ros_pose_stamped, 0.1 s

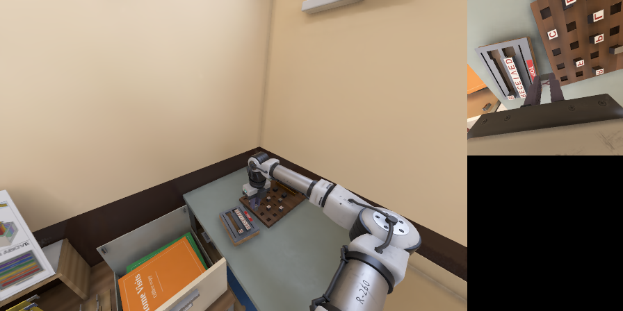R 753 116 894, 1 0 -100, 78 -63 1, 17. Base. Camera 255 32 1424, 82 30 -49, 35 -94 0
pose: {position: {x: 0.7526, y: 0.1158, z: 0.8937}, orientation: {x: 0.903, y: 0.430, z: 0.003, w: 0.002}}
gripper: {position: 0.0170}
base: {forward: 0.0000, left: 0.0000, turn_left: 0.000}

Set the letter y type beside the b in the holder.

pose: {position: {x: 0.7032, y: 0.1367, z: 0.8917}, orientation: {x: 0.910, y: 0.414, z: 0.003, w: -0.003}}
gripper: {position: 0.0000}
base: {forward: 0.0001, left: 0.0000, turn_left: 0.000}
